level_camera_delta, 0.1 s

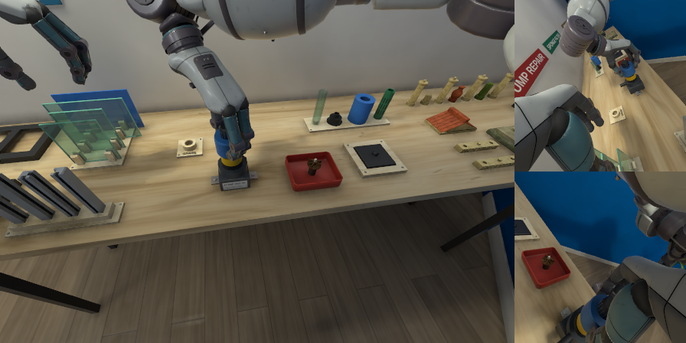R -59 287 338, 0 100 0, 60 0 -80, 49, tips 22 22 153, 30 93 155, 5 91 155. L -386 181 396, 0 100 0, -93 0 -36, 64, tips 21 -16 153, 30 -100 155, 5 -100 155. Camera 1267, 0 75 66, 100 0 0

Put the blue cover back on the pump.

R500517499500500500485t503545485i500470492m502483495 L500500500500500500501t500500500i500500500m500500500
